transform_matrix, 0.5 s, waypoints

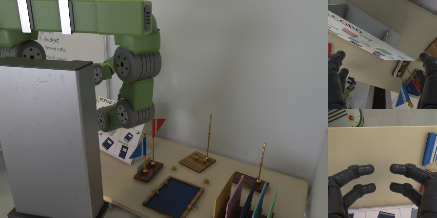R 388 207 88, 6 14 -99, 35 92 16, 23, tips 18 -20 130, 18 20 130, -18 20 131, -18 -19 130. L 636 -18 333, 0 0 -100, 0 -100 0, 126, tips 18 74 147, 18 -74 147, -18 -74 147, -18 74 147. Base. Camera -706 -421 815, 92 16 -36, 18 -98 2
right matrix: -0.935 0.350 0.062 0.388 0.355 0.923 0.144 0.207 -0.006 0.157 -0.988 0.088; gripper: 0.023; thumb: 0.018 -0.020 0.130; index: 0.018 0.020 0.130; middle: -0.018 0.020 0.131; ring: -0.018 -0.019 0.130
left matrix: 1.000 0.001 -0.002 0.636 0.001 -1.000 0.002 -0.018 -0.002 -0.002 -1.000 0.333; gripper: 0.126; thumb: 0.018 0.074 0.147; index: 0.018 -0.074 0.147; middle: -0.018 -0.074 0.147; ring: -0.018 0.074 0.147
base: 0.000 0.000 0.000

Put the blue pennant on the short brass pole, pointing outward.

right matrix: -0.935 0.350 0.061 0.388 0.356 0.924 0.143 0.208 -0.007 0.155 -0.988 0.087; middle: -0.018 0.020 0.130; ring: -0.018 -0.020 0.130
left matrix: 1.000 0.000 -0.002 0.636 0.000 -1.000 0.000 -0.016 -0.002 0.000 -1.000 0.333
base: 0.025 0.116 -0.005
